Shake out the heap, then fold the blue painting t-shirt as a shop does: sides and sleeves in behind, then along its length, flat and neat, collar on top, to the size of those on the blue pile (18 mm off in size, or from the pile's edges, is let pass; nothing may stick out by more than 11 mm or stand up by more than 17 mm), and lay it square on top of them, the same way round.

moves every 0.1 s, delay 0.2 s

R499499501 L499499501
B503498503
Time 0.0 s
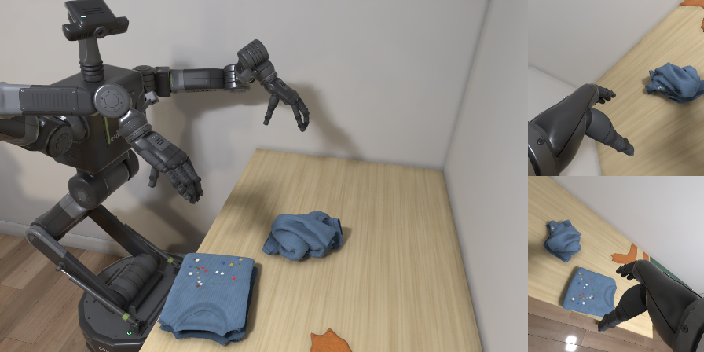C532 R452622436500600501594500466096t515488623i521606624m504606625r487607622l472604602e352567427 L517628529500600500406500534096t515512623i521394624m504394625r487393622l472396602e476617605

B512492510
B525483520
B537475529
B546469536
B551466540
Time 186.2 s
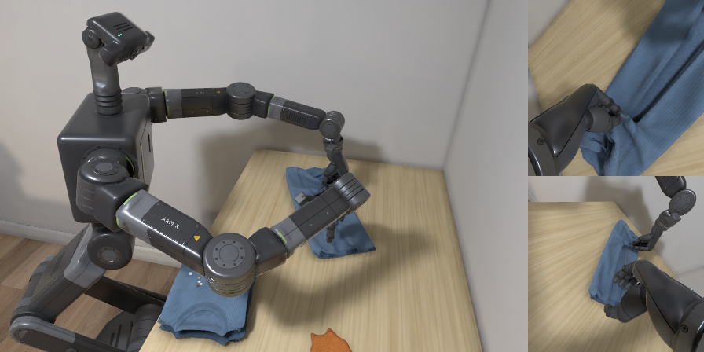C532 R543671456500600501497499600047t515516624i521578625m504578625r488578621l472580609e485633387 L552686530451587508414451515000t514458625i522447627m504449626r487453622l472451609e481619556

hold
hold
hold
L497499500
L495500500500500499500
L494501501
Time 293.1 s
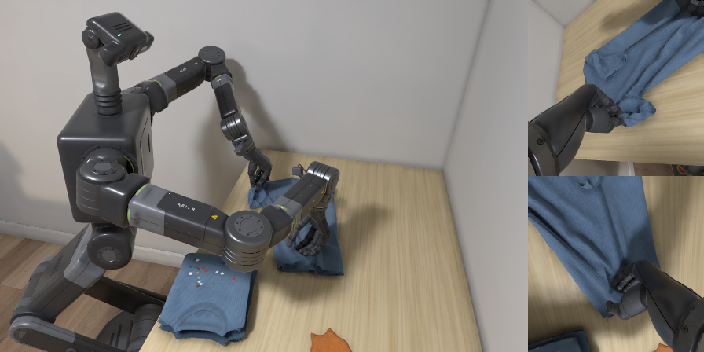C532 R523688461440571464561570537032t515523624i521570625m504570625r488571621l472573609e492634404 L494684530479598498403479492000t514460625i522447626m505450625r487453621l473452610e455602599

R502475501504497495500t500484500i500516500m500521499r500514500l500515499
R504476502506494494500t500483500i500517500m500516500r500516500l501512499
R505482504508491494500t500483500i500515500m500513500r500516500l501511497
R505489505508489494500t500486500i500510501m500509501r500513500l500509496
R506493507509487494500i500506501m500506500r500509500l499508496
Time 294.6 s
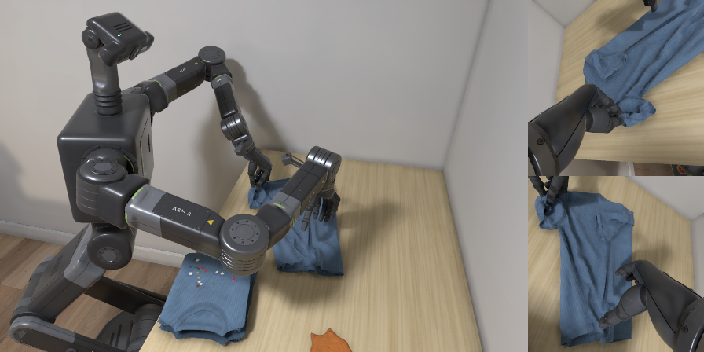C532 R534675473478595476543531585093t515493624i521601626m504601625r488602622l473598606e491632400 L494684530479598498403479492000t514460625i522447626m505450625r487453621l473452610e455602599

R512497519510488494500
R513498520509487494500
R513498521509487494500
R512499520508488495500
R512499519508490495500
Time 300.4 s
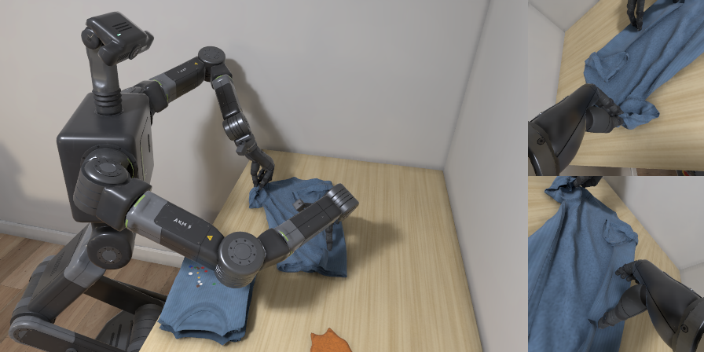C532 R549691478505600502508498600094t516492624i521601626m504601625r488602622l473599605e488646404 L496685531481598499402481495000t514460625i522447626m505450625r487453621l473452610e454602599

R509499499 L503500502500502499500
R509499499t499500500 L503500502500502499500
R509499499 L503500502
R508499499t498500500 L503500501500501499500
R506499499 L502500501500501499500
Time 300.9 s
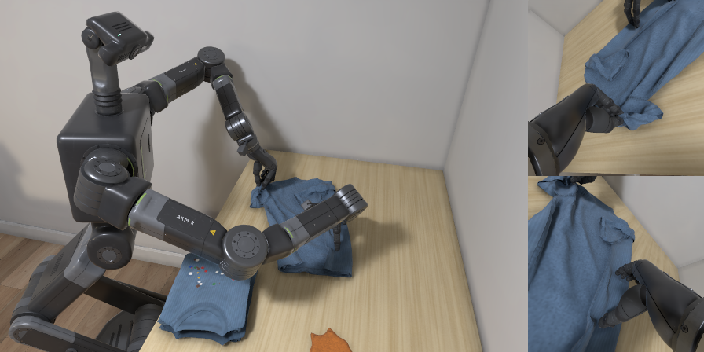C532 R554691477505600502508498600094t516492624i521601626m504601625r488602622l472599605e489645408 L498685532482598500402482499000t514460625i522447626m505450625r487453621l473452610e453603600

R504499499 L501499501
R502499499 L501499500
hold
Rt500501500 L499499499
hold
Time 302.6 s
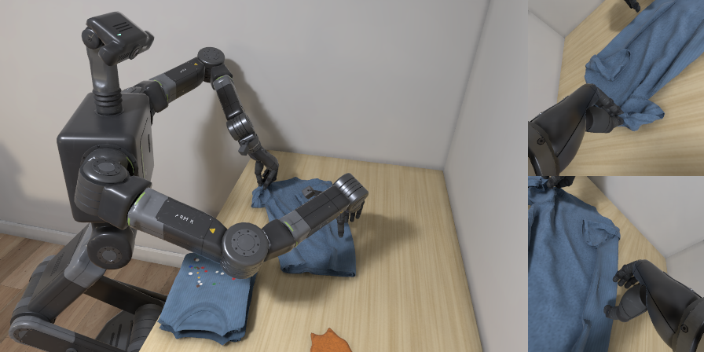C532 R556683477504600501524498597049t515515625i521579626m504579625r488580622l472581609e490642405 L500685533483599500401483500000t514460625i522447626m505450625r487453621l473452610e453603600

R491496494501513500500t500501500i500498500m500499500
R489497493501512500500t500506499i500496499m500498499
R487497491501512500500t500496500i500503500m500501500
R487497491501512500500i500502500
R486497490501513500500t500497501
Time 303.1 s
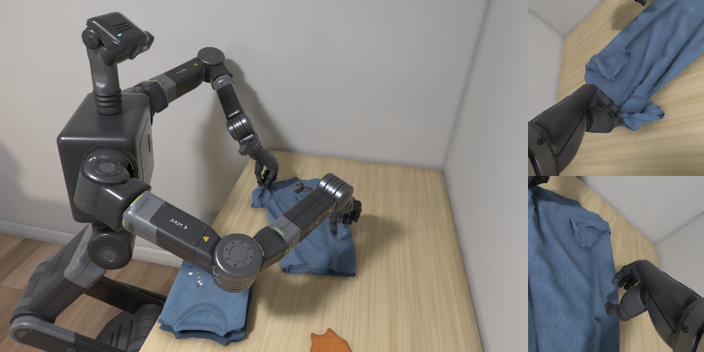C532 R552681474505600502547496588038t515521624i521573625m504575625r488577622l473579609e486642394 L500685533483599500401483500000t514460625i522447626m505450625r487453621l473452610e453603600

R484497490501512500500
R482498489501512500500
R482498488501512500500
R481498486501513500500
R479498486501512500500
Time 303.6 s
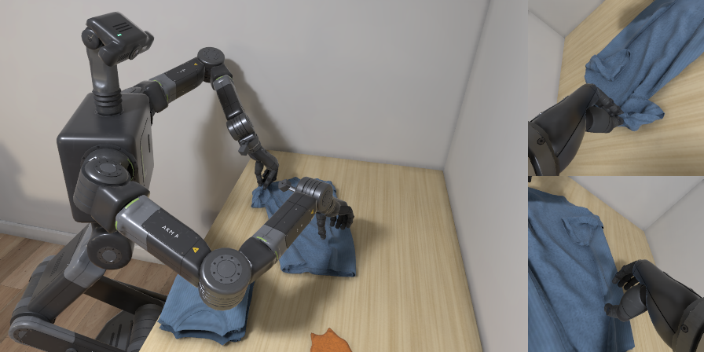C532 R545680469505600503563495577043t515518625i521576625m504576625r488577622l473579609e481643387 L500685533483599500401483500000t514460625i522447626m505450625r487453621l473452610e453603600

R478498486500512500500
R477498485500512500500e487498482
R475499484501512500500e485497481
R474499483501512501500
R475499483501511501500
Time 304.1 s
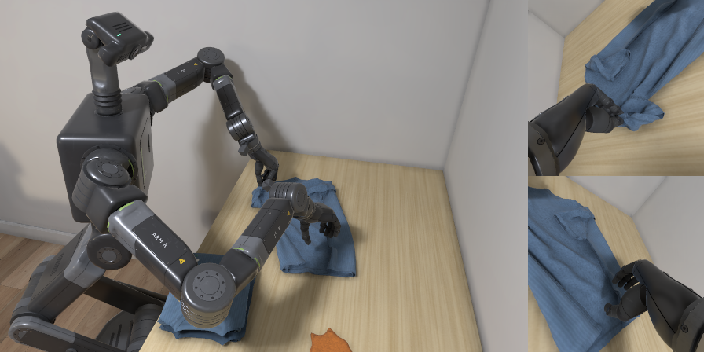C532 R535680462507600503579493562043t515518625i521576625m504576625r488577622l473579609e474644377 L500685533483599500401483500000t514460625i522447626m505450625r487453621l473452610e453603600

R478499485500510500500
R482500488500508500500
R486499491500506500500
R492499495
hold
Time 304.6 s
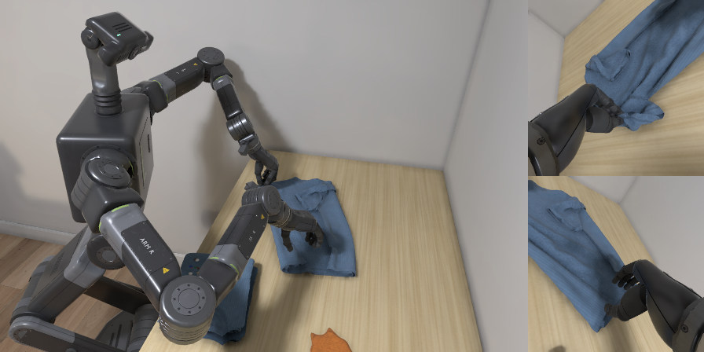C532 R524680454507600503589492546043t515518625i521576625m504576625r488577622l473579609e467643369 L500685533483599500401483500000t514460625i522447626m505450625r487453621l473452610e453603600

hold
hold
hold
R499499501
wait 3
L499495500
L499490500500501499500
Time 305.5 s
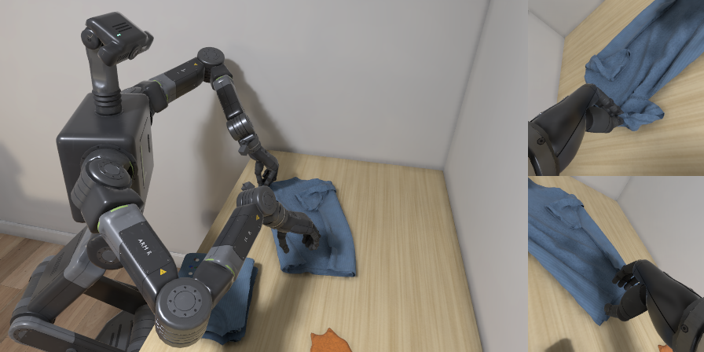C532 R522680453507600503590493543043t515518625i521576625m504576625r488577622l473579609e466643368 L500685533483599500401483500000t514460625i522447626m505450625r487453621l473452610e453603600

L499484500
L500481500500501499500
L501478500500501498500e494488500
L501477499500501498500e495487500
L503476499500501499500e495486500
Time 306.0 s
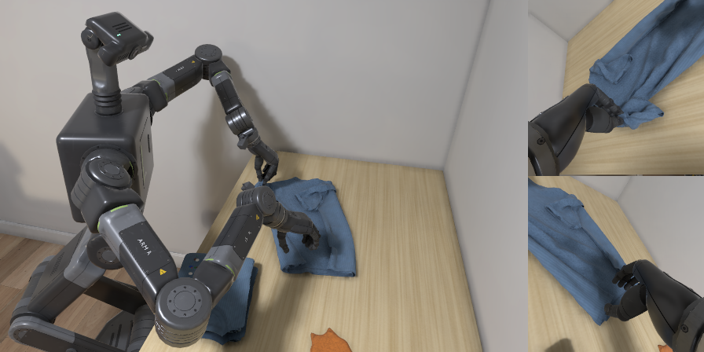C532 R522680453507600503590493543043t515518625i521576625m504576625r488577622l473579609e466643368 L500679533484599500401484501000t514460625i522447626m505450625r487453621l473452610e452601601

L504477498500502499500
L508476498
R499498500 L512477499
L515482499500501501500
L517488498
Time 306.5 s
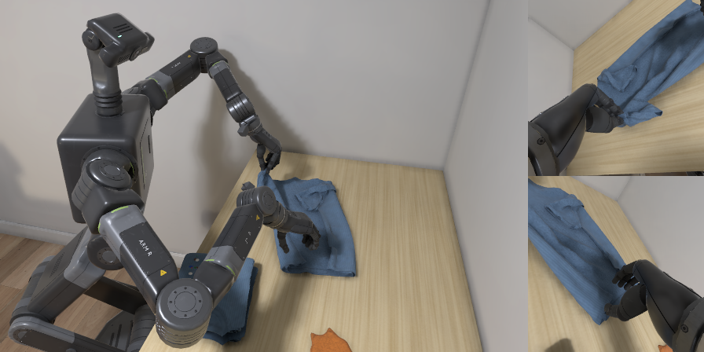C532 R522680453507600503590493543043t515518625i521576625m504576625r488577622l473579609e466643368 L504667532486599501401486503000t514460625i522447626m505450625r487453621l473452610e450594600

L519493497500501503500
L522496497500501504500
L524498498500501504500
L525499498500501504500e516498484
L523500498500501504500
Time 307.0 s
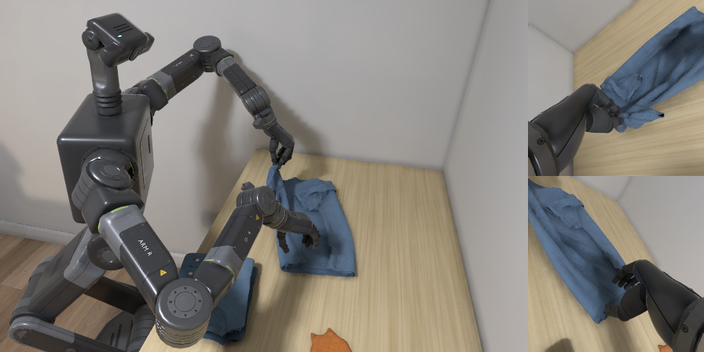C532 R522680453507600503590493543043t515518625i521576625m504576625r488577622l473579609e466643368 L513663531481598501402481505000t514460625i522447626m505450625r487453621l473452610e454593597

L522501498500501504500
L520507499500501505500
L521509499501501504500
L521513499501501504500
L520513498500501504500
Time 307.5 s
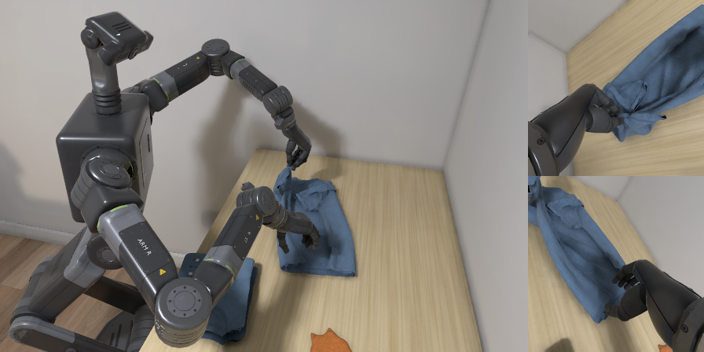C532 R522680453507600503590493543043t515518625i521576625m504576625r488577622l473579609e465643368 L525665530473596502404473507000t514460625i522447626m505450625r487453621l473452610e461594589

L519514499500501504500
L518513499500501504500
L518513499500501504500
L517514498500501504500
L516516499501500503500
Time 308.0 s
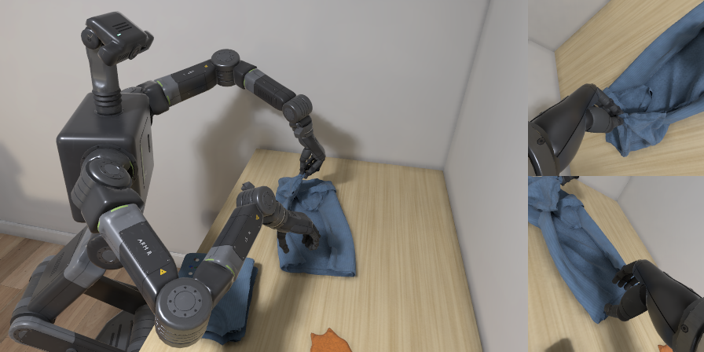C532 R522680453507600503590493543043t515518625i521576625m504576625r488577622l473579609e465643368 L536673529465594503407465508000t514460625i522447626m505450625r487453621l473452610e471601579

L515516499501500503500
L514515500500500503500e511511481
L512514499500500502500e509511483
L509512500500500501500e507510487
L505508500500500501500
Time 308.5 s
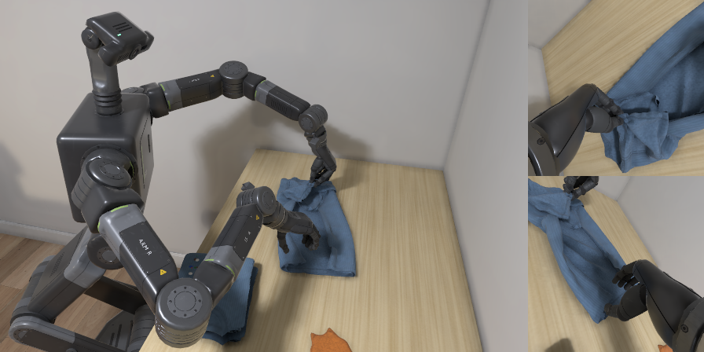C532 R522680453507600503590493543043t515518625i521576625m504576625r488577622l473579609e465643368 L543681528459591503409459508000t514460625i522447626m505450625r487453621l473452610e475607572

L502504501
hold
hold
hold
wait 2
L499498502
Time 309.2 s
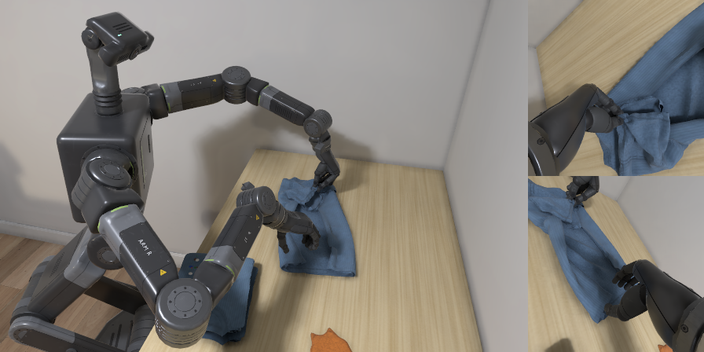C532 R522680453507600503590493543043t515518625i521576625m504576625r488577622l473579609e465643368 L545684528458591504410458508000t514460625i522447626m505450625r487453621l473452610e478610568

hold
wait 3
R499499500499498500500 L499500500
R500499499499494501500
R500499498498491501500 L499501501
R500499497497488501500
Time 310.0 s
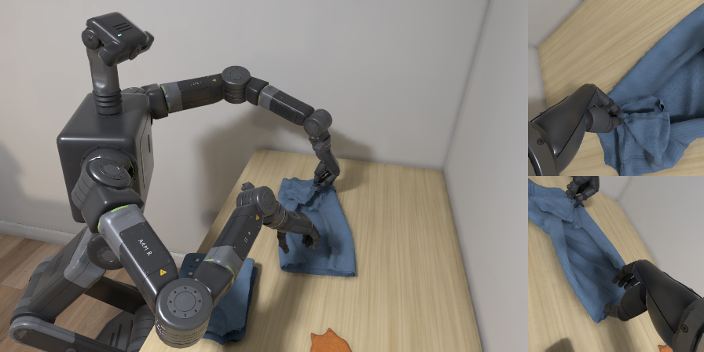C532 R522680453507600502589493544043t515518625i521576625m504576625r488577622l473579609e465643368 L545684528458591504410458508000t514460625i522447626m505450625r487453621l473452610e477610568

R500499497496485501500 L500501501500500499500
R501499497496483501500 L500501500
R501500497496483501500 L500502500
R500500497496483502500
R500501497496483502500 L500501501500500499500
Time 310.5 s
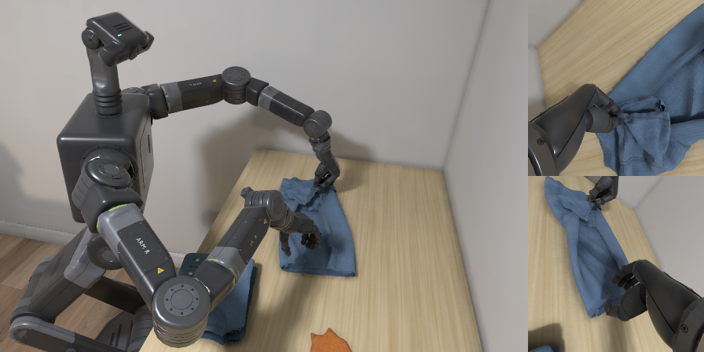C532 R523680451505600498577498563043t515518625i521576625m504576625r488577622l473579609e465640367 L546685528459591504409459508000t514460625i522447626m505450625r487453621l473452610e477611568

R500500498496483501500 L499501501
R500501499496483501500 L499502501500500499500
R500501499495483501500
R500502499495483502500 L500501501500500499500
R499502499495483502500 L500502501
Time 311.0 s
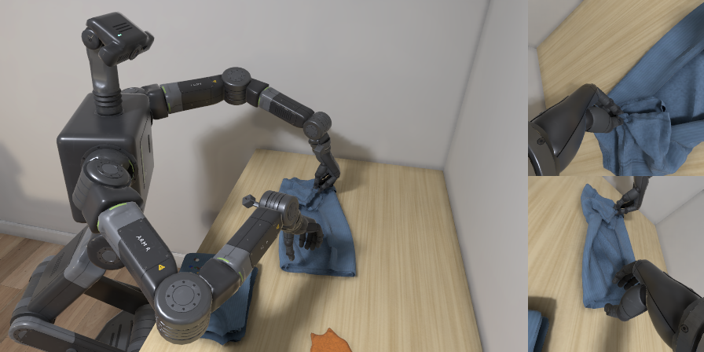C532 R523681449503600492555505584043t515518625i521576625m504576625r488577622l473579609e467638367 L546686528460591504409460508000t514460625i522447626m505450625r487453621l473452610e477611568

R499502500496483501500
R499502500496483501500 L499501500500500499500
R499503500496483501500e509497508 L499501500
R499503500496483502500 L500502500
R499504500495483501500 L500502501500501499500
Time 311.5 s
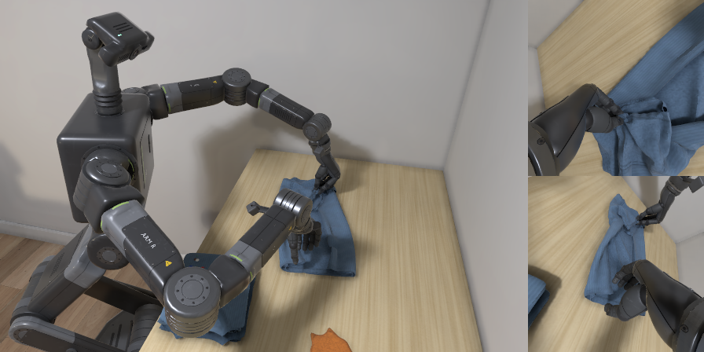C532 R523683448504599486527513595043t515518625i521576625m504576625r488577622l473579609e470638370 L546687528461592504408461508000t514460625i522447626m505450625r487453621l473452610e477612568

R499506501495483500500
R498507502495484499500 L499501501500500499500
R498508501496487499500
R498507501497490499500 L499501500
R498505500497492499500
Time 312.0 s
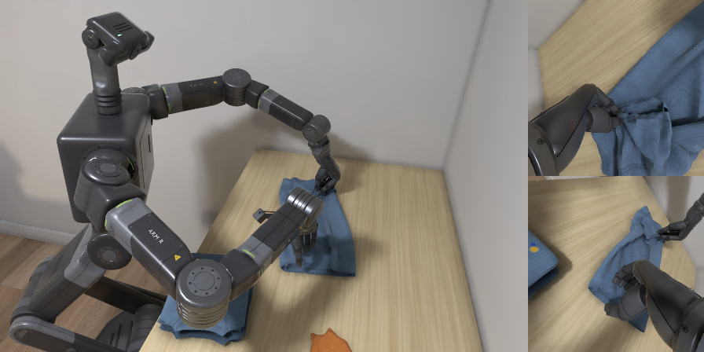C532 R523686448508598480498521598043t515518625i521576625m504576625r488577622l473579609e474638374 L547688528462592504408462509000t514460625i522447626m505450625r487453621l473452610e477612569

R499502501
L499499501
R499499501500500500500
hold
hold
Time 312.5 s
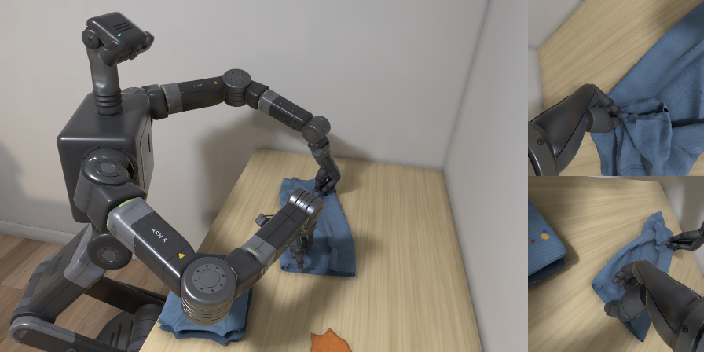C532 R523688448512597477487524596043t515518625i521576625m504576625r488577622l473579609e476638376 L547689528462593504408462508000t514460625i522447626m505450625r487453621l473452610e478613568

hold
R499500500 L499500500
hold
R500500500 L499501500
R500500500
R499501501 L499501501
hold
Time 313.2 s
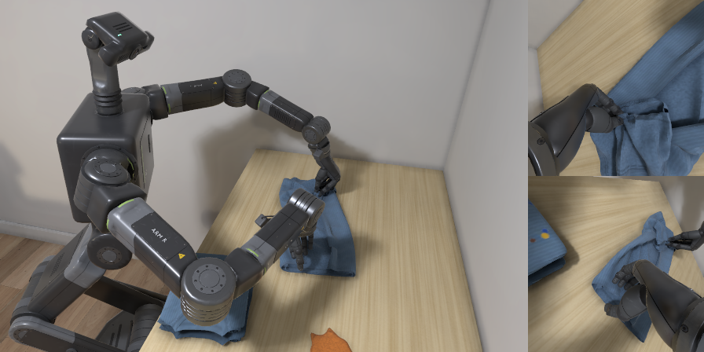C532 R523689448512597477487524596043t515518625i521576625m504576625r488577622l473579609e476638376 L547690528462592504408462508000t514460625i522447626m505450625r487453621l473452610e478613568

R499501501 L499501501
hold
R499501500
L499500500
Ri500501500
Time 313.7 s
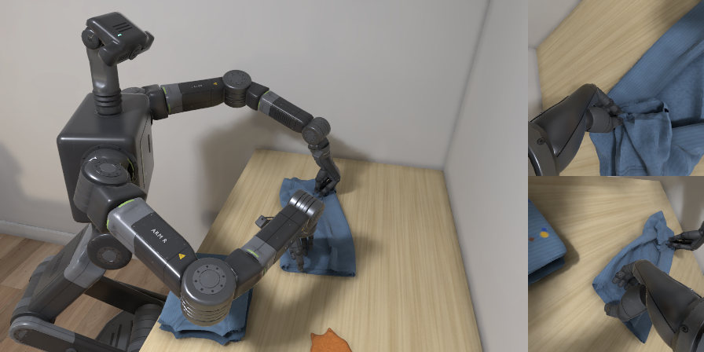C532 R523690448512597477487524596043t515518625i521575625m504576625r488577622l473579609e475639376 L547690528462593504408462508000t514460625i522447626m505450625r487453621l473452610e478613568

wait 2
L499500501
hold
L499501501
Ri500502501
R499500499
R500500497
R500500495
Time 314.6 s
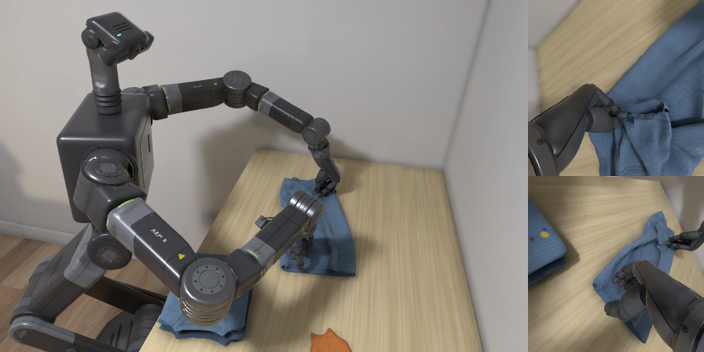C532 R523690448512597477487524596043t515518625i521576626m504576625r488577622l473579609e475639376 L547691529462593504408462508000t514460625i522447626m505450625r487453621l473452610e478614568

R500500494i500501500
R500500495 L499500500
R500501495i500499499
R500501495
R499500495
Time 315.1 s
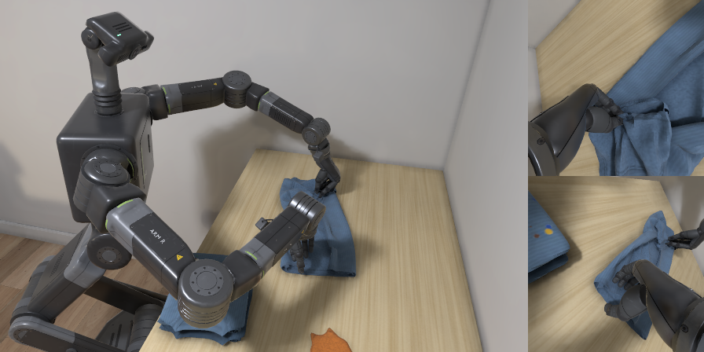C532 R524690446512597478487524596044t515518625i521578626m504576625r488577622l473579609e474639375 L547691528462593504408462508000t514460625i522447626m505450625r487453621l473452610e478614568

R499500495i500499500
R500500494
R500500495
R500500495i500498500
R500500495
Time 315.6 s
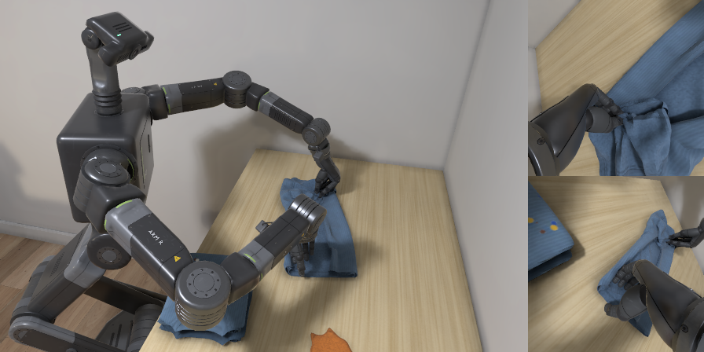C532 R524690444512597478487524596044t515518625i521577625m504576625r488577622l473579609e473639374 L547691528462593504408462508000t514460625i522447626m505450625r487453621l473452610e478614568

R500500495
hold
R499499498
Ri501499501
hold
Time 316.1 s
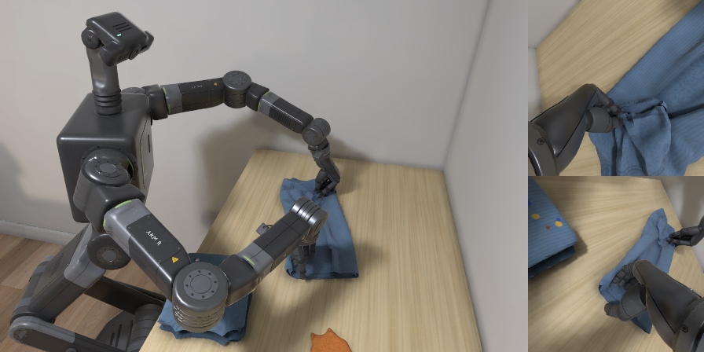C532 R524690441512597478487524596043t515518625i521576625m504576625r488577622l473579609e473638373 L547691528462593504408462508000t514460625i522447626m505450625r487453621l473452610e478614568

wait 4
L499501501
R500500499i500499499
R500500497
R500500496 L498501500
R501500495
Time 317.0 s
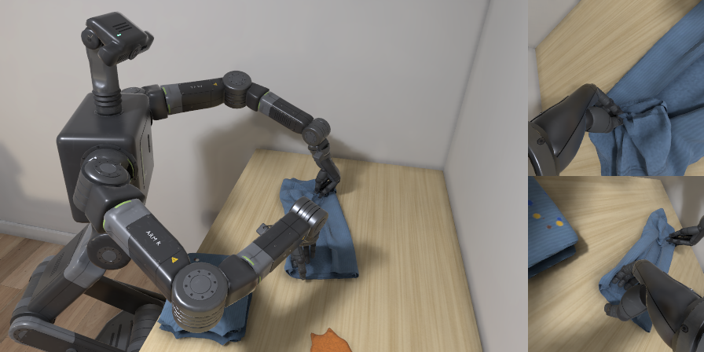C532 R524690441512597478487524596043t515518625i521576625m504576625r488577622l473579609e472638373 L547691528462593504408462508000t514460625i522447626m505450625r487454621l473452610e478614568

R501500495 L499501501
R500499495 L499501501
R500499496
R500500496
R501500496
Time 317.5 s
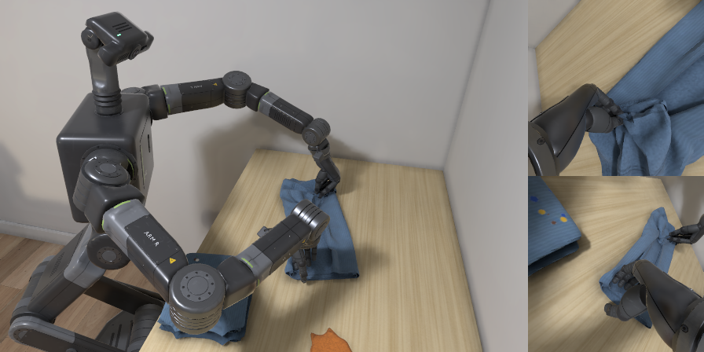C532 R525690438512597477487524596043t515518625i521576625m504576625r488577622l473579609e472638372 L547691528462593504408462508000t514460625i522447626m505450625r487454621l473452610e478614568

R501499496
R500499496
R500500496
R500500497i499499501
hold
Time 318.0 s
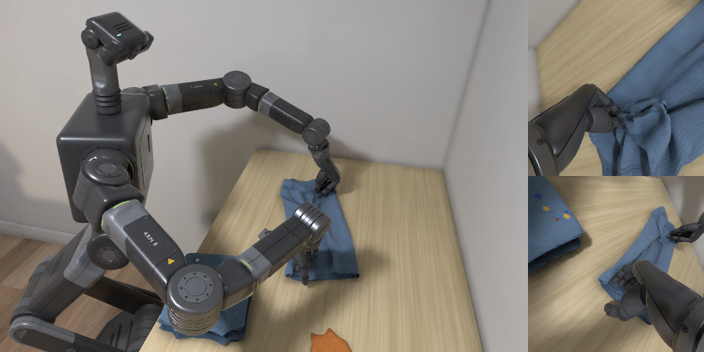C532 R525690436512597478487524596044t515518625i521576625m504576625r488577622l473579609e471638371 L547691528462593504408462508000t514460625i522447626m505450625r487454621l473452610e478614568

hold
Ri500498500
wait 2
R499497500i501498499
R499494500500500500500
R500489500
R500485501501500501500
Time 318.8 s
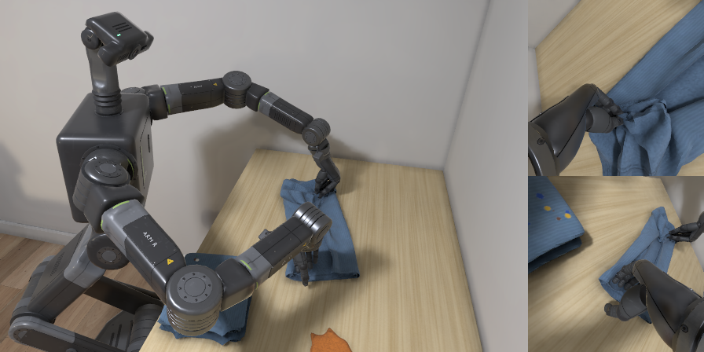C532 R525689436512597478487524596043t515518625i521576625m504576625r488577622l473579609e471638371 L547691528462593504408462508000t514460625i522447626m505450625r487454621l473452610e478614568

R499483501502500501500i500501500
R499483501502501501500
R499483500503502502500 L499498501
R499483501504503503500 L499495501
R498484500504503503500 L499492501500499499500
